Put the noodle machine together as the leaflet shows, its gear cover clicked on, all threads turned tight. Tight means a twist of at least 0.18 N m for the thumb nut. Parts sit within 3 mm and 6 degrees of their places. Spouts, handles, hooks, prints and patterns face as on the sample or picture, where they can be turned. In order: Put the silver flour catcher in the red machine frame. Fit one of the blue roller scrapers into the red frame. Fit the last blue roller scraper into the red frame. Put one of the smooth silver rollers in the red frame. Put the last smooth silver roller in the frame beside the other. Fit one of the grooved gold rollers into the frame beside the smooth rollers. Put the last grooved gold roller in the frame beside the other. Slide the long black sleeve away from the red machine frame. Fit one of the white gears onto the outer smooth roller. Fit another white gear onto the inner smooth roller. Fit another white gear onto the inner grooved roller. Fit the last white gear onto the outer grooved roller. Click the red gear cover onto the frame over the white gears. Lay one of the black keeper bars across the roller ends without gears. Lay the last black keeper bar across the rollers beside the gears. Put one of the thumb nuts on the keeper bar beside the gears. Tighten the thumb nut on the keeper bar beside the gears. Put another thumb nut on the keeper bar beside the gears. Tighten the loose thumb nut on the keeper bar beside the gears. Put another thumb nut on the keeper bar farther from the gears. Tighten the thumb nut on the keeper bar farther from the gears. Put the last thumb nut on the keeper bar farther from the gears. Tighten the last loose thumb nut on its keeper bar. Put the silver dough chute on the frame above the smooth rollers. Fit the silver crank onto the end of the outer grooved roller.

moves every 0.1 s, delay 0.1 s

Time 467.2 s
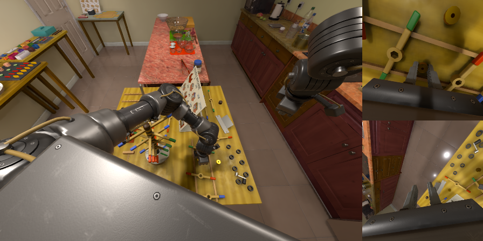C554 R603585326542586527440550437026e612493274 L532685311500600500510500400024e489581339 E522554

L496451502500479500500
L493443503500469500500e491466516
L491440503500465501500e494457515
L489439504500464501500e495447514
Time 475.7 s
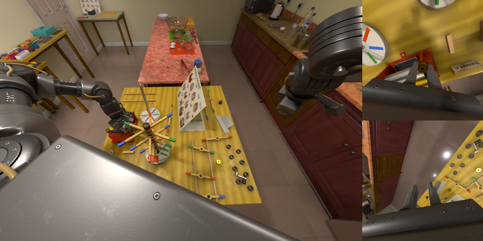C554 R603585327543586527440550437026e612493274 L419661351500600500444500417023e376554328 E522554

hold
hold
L500501500500478500510
L500501500500456500500
L500501500500442500500
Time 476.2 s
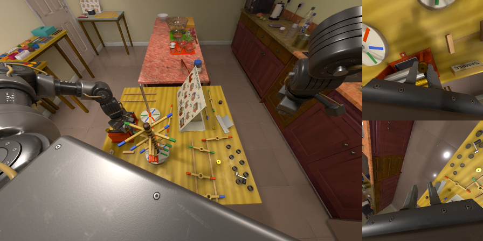C554 R603585326542586527440550437026e612493274 L419661351500600500458500409024e376555327 E522554

L500501501500442500500
L500500500500441500500
L500499500500441500500e499500499
L499499499500441500500
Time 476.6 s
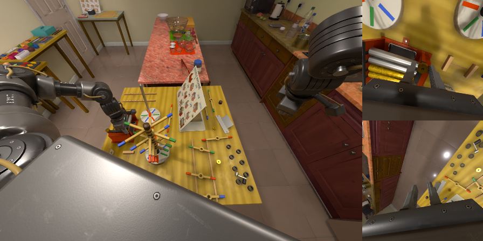C554 R603585326543586527440550437026e612493274 L419661351500600500524499403033e376556326 E522554

L500499500500441500500
L499500500500441500500
L500500501500441500500
L499501500500442500500e500500500
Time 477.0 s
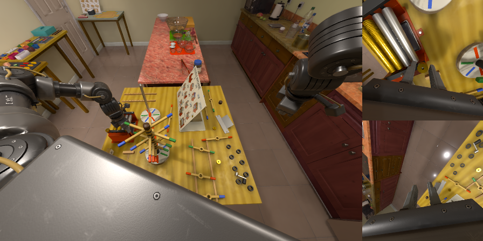C554 R603585326543586527440550437026e612493274 L418661351501600500590500457033e375557325 E522554

L500500500500442500500
L501500499500442500500
L500500499500442500500
L500500500500442500500
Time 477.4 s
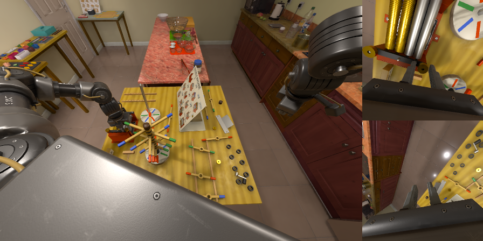C554 R603585326543586527440550437026e612493274 L418661351501600500595499532033e375557325 E522554

L500500500500441500500
L500499500500442500500e500500500
L500500499500441500500
L500500500499442500500
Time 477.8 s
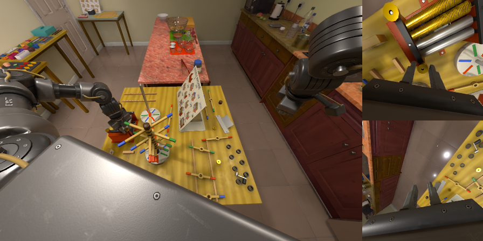C554 R603585326543586527440550437026e612493274 L418661351500600501545499589033e375557325 E522554

L501500499499442500500
L500499500500441500500
L500500500500441500500e501500501
L500500500500442500500
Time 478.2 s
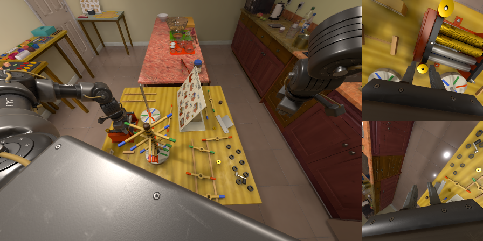C554 R603585326542586527440550437026e612493274 L418661351500600501469499595033e374559325 E522554

L501500500500442500500
L500500499500442500500
L500500500499442500500
L500500500499441500500
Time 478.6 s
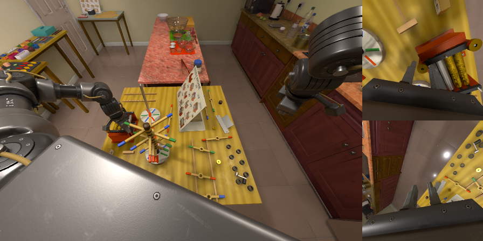C554 R603585326542586527440550437026e612493274 L418661351499600500411499546033e374559325 E522554

L500500500500445500500e501499501
L500500500500463500500
L501499500
L501499499500497500500
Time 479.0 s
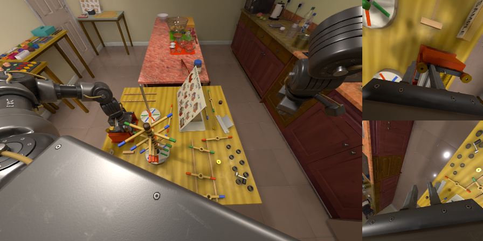C554 R603585326543586527440550437026e612493274 L418661351500600499401500486033e375559325 E522554

hold
hold
L499500500500522500485
L499500500500544500500
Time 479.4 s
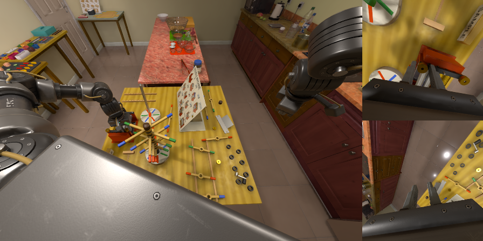C554 R603585326543586527440550437026e612493274 L418661351500600499401500487033e375559325 E522554

L500500500500557500500
L500500500500559500500
L499500500500559500500
L500500500500559500500e500497501
